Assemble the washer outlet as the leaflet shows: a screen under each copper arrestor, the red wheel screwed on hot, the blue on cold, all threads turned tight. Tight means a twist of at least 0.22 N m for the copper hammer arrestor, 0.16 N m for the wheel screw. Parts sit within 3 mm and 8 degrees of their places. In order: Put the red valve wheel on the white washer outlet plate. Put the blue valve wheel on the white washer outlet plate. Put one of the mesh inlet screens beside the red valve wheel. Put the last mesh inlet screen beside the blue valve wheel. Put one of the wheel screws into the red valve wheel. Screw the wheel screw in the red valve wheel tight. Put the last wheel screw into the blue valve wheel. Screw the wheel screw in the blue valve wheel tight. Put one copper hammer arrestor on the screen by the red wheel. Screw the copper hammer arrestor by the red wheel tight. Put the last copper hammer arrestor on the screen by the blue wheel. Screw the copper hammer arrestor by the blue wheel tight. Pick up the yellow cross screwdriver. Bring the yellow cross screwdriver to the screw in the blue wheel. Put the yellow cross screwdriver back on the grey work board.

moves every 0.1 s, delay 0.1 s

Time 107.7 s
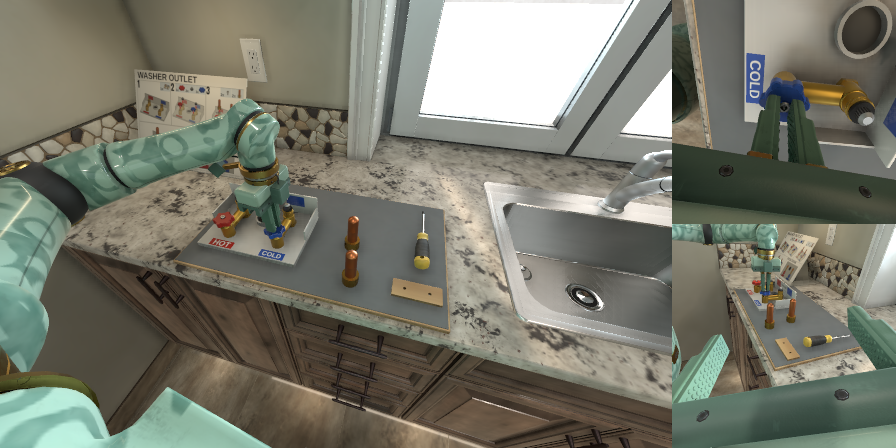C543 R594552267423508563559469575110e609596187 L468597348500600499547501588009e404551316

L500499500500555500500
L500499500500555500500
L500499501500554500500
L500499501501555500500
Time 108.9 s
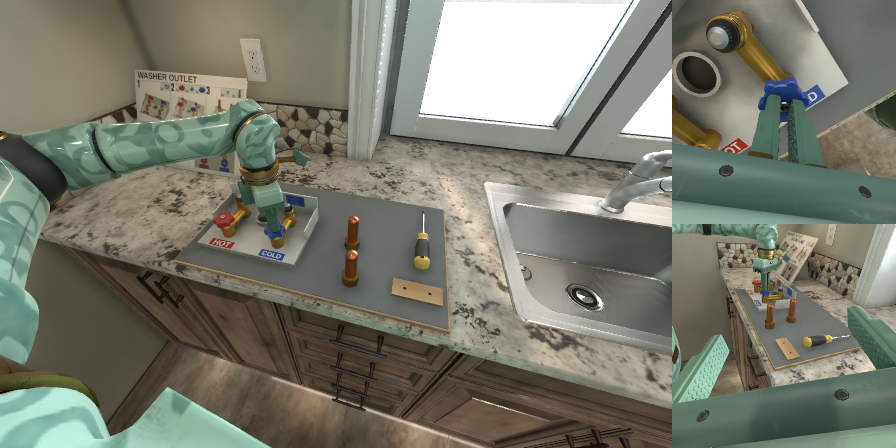C543 R594552267423508563559469575110e609596187 L468597348499600499529500404009e404541316

L500499501501554500500
L500499501500555500500
L500499501500555500500
L500499501501555500500
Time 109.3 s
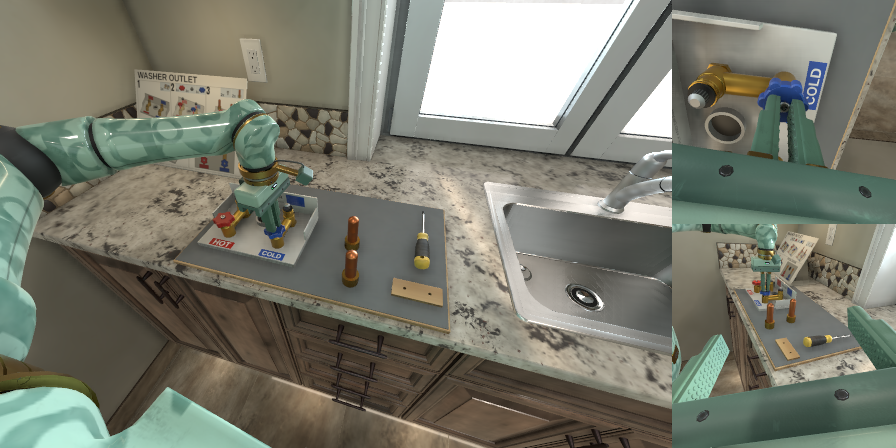C543 R594552267423508563559469575110e609596187 L468597348500600499453499412009e403539316

L501499501501554500500
L500499501501552501500
L500499500500540500500
L500499500500527500500
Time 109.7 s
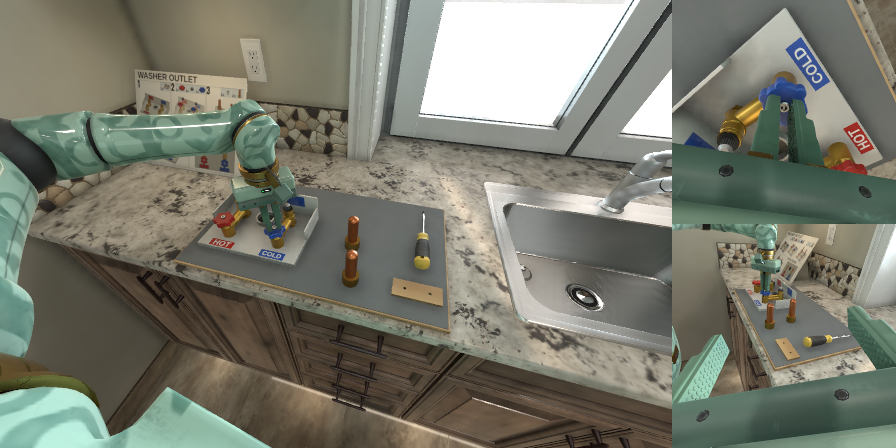C543 R594552267423508563559469575110e609596187 L468597348500600500405500467009e404536316

L500499500500520500500
L500499500501519500500
L500499501501518500500
L500499501500517500500
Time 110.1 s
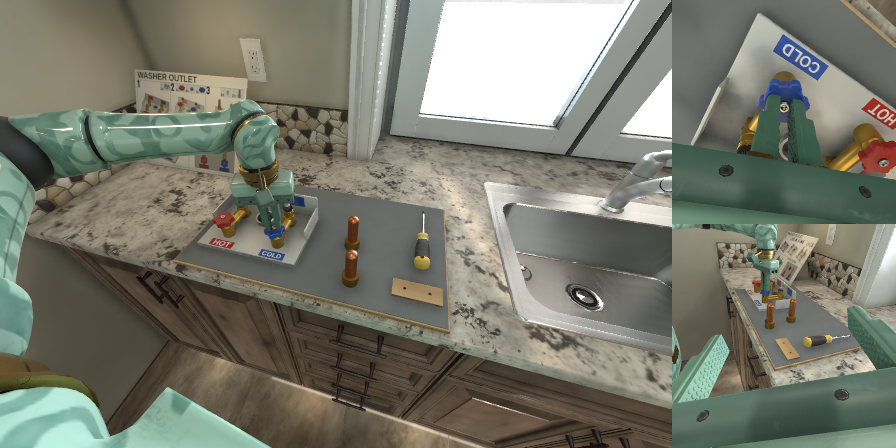C543 R594552267423508563559469575110e609596187 L468597348500600500400500497009e404535316

L500499501500511500500
hold
hold
L500499500501499500540
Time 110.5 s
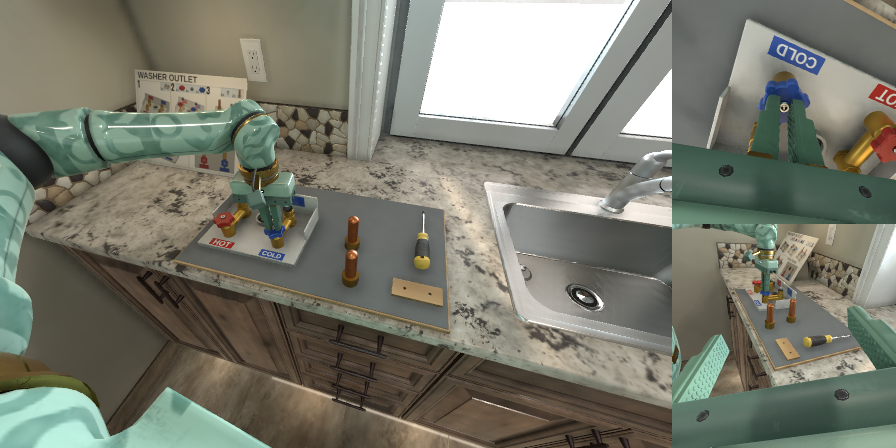C543 R594552267423508563559469575110e609596187 L468597348500600500401500511009e404535316

L500499500501499500540
L500499500500500500540
L500499500500500501513
hold
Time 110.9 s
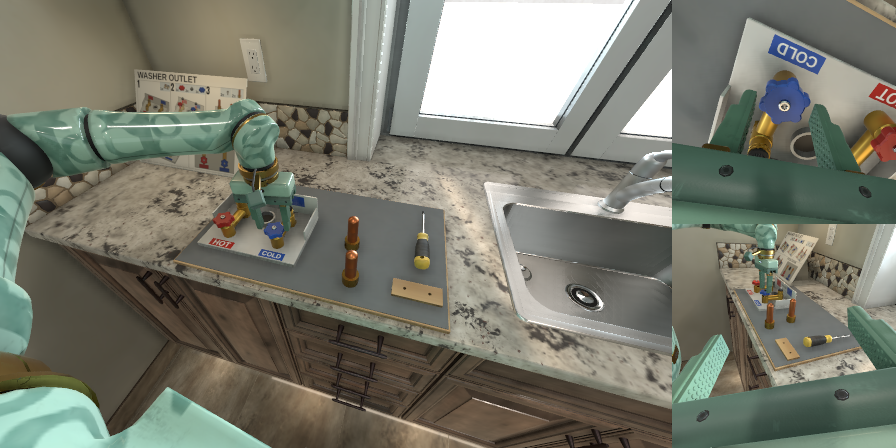C543 R594552267423508563559469575110e609596187 L468597348500600500401500510055e403535316

hold
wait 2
L500499499
L500493499
L502486499500498499500
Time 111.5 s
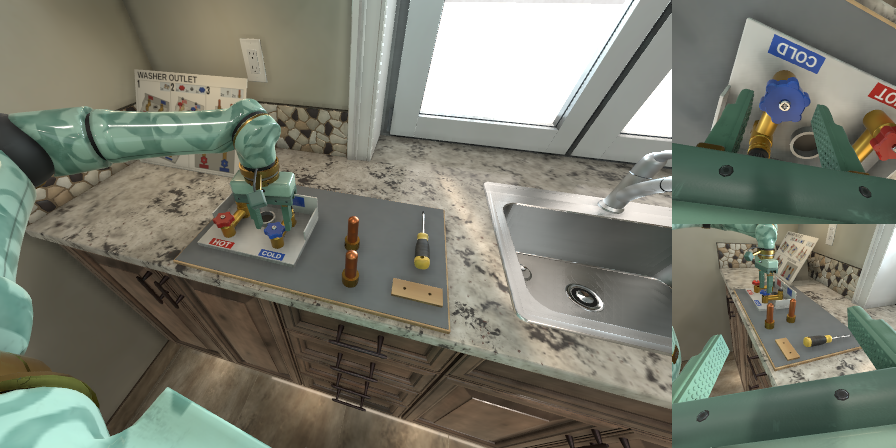C543 R594552267423508563559469575110e609596187 L468597348499600500401499510054e404535316

L511482493500486499500
L522481487500473500500
L530485483500462500500
L532490482499456499500
